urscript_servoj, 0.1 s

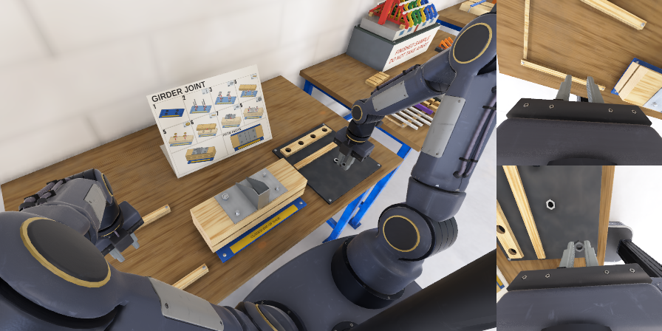R joints 8 20 -22 118 -18 35 -110, 353 -367 95, 0 0 -100, -99 -12 0, 18. L joints 13 12 -1 114 -25 52 21, 376 325 171, 0 0 -100, 35 -94 0, 29. Torso joints 581. Base. Camera 33 234 760, 54 -36 -76, -52 -85 3
servoj([0.1325, 0.3576, -0.3835, 2.0527, -0.3129, 0.6123, -1.9253]) # right
rq_move(213) # right
servoj([0.2262, 0.2110, -0.0197, 1.9822, -0.4280, 0.9067, 0.3667]) # left
rq_move(188) # left
set_torso([0.581])
set_base([0.000, 0.000, 0.0000])

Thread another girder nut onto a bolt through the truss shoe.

servoj([0.1093, 0.3066, -0.2897, 2.0337, -0.3690, 0.7142, -2.1362]) # right
rq_move(255) # right
